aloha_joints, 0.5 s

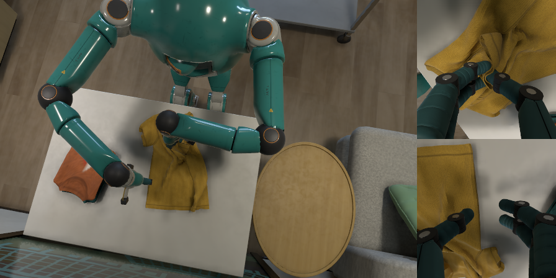R joints 107 50 -77 82 -87 85 -40, 577 -118 89, 2 2 -100, 10 -100 -2, 33, tips 0 -26 145, 12 24 147, -12 25 146. L joints 110 39 -75 111 -89 89 73, 398 -7 94, 0 1 -100, 92 -38 0, 0, tips 0 7 146, 12 -2 147, -12 -4 147. Torso joints 405. Base. Camera 605 156 1179, -20 -4 -98, -17 99 -1
[1.918, 0.682, -1.306, 1.941, -1.558, 1.549, 1.283, 0.00, 0.000, 0.007, 0.146, 0.012, -0.002, 0.147, -0.012, -0.004, 0.147, 1.872, 0.874, -1.336, 1.439, -1.527, 1.481, -0.691, 0.26, 0.000, -0.026, 0.145, 0.012, 0.024, 0.147, -0.012, 0.025, 0.146, 0.405, 0.000, 0.000, 0.000]

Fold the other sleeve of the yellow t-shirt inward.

[1.886, 0.864, -1.261, 2.102, -1.516, 1.570, 0.883, 0.00, 0.000, -0.026, 0.124, 0.012, 0.024, 0.131, -0.012, 0.021, 0.132, 1.826, 1.055, -1.318, 1.788, -1.531, 1.474, -0.648, 0.27, 0.000, -0.026, 0.145, 0.012, 0.025, 0.147, -0.012, 0.025, 0.146, 0.405, 0.000, 0.000, 0.000]
